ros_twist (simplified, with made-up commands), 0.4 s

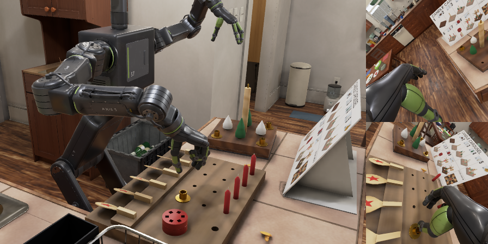R 495 -414 108, 0 1 -100, 54 84 1, 37, tips 15 21 124, 24 73 125, 6 73 125, -10 40 66, -22 39 60. L 340 339 321, 0 0 -100, -100 0 0, 96, tips 15 12 123, 21 -106 124, 4 -106 125, -13 -107 122, -28 -104 102. Base. Camera 813 -1186 563, -37 85 -37, 91 41 3

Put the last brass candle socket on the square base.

right_twist: {linear: {x: 0.012, y: -0.084, z: -0.057}, angular: {x: 0.00, y: 0.00, z: 0.00}}
right_gripper: {position: 0.037}
right_thumb: {thumb_x: 0.000, thumb_y: 0.000, thumb_z: 0.000}
right_index: {index_x: 0.000, index_y: 0.000, index_z: 0.000}
right_middle: {middle_x: 0.000, middle_y: 0.000, middle_z: 0.000}
right_ring: {ring_x: 0.000, ring_y: 0.000, ring_z: 0.000}
right_little: {little_x: 0.000, little_y: 0.000, little_z: 0.000}
left_twist: {linear: {x: 0.000, y: -0.001, z: 0.000}, angular: {x: 0.00, y: 0.00, z: 0.00}}
left_gripper: {position: 0.096}
left_thumb: {thumb_x: 0.000, thumb_y: 0.000, thumb_z: 0.000}
left_index: {index_x: 0.000, index_y: 0.000, index_z: 0.000}
left_middle: {middle_x: 0.000, middle_y: 0.000, middle_z: 0.000}
left_ring: {ring_x: 0.000, ring_y: 0.000, ring_z: 0.000}
left_little: {little_x: 0.000, little_y: 0.000, little_z: 0.000}
cmd_vel: {linear: {x: 0.000, y: 0.000}, angular: {z: 0.000}}
